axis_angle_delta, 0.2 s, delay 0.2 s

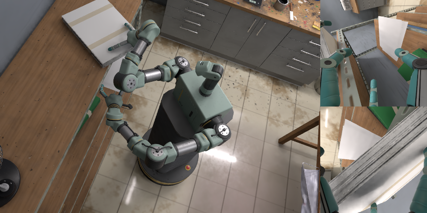R 274 -448 1204, 37 -42 -83, 53 -64 56, 142, tips 0 -109 127, 95 55 129, -96 56 127. L 411 -269 1089, -34 -85 -40, -4 44 -90, 111, tips 0 63 147, 55 -32 147, -56 -32 147. Camera 685 404 2428, -31 -32 -89, -88 45 15

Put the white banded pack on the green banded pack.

right position: 0.2 2.4 -1.4; rotation: 0.27 0.43 0.86 7.6; thumb: 0.0 -0.1 0.0; index: 0.9 -2.0 -0.1; middle: 0.8 -1.9 0.9
left position: 0.2 0.1 0.0; rotation: -0.48 0.88 -0.04 0.1; gripper: 11.1; thumb: 0.0 0.0 0.0; index: 0.0 0.0 0.0; middle: 0.0 0.0 0.0
